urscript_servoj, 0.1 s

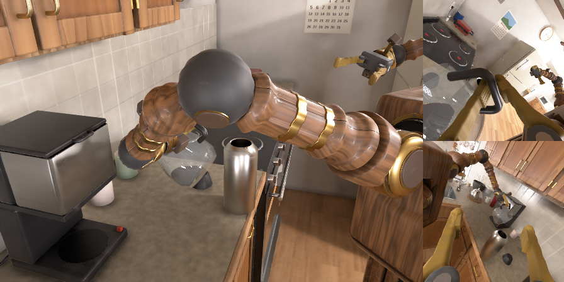R joints 139 48 38 115 36 -54 51, 385 -71 438, -18 98 -7, 95 19 25, 100. L joints 172 59 -29 100 47 -68 109, 444 405 355, 56 -83 -5, -37 -31 87, 5. Torso joints 569. Camera -250 702 657, 81 -40 -43, -45 -89 -1
servoj([2.4296, 0.8371, 0.6677, 2.0021, 0.6224, -0.9413, 0.8962]) # right
rq_move(0) # right
servoj([2.9968, 1.0291, -0.5136, 1.7520, 0.8203, -1.1795, 1.9035]) # left
rq_move(243) # left
set_torso([0.569])

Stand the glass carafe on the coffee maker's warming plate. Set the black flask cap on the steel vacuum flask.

servoj([2.4304, 0.8381, 0.6672, 2.0035, 0.6221, -0.9407, 0.8956]) # right
servoj([3.0036, 0.9816, -0.5823, 1.8176, 0.9940, -1.1054, 1.7156]) # left
rq_move(255) # left
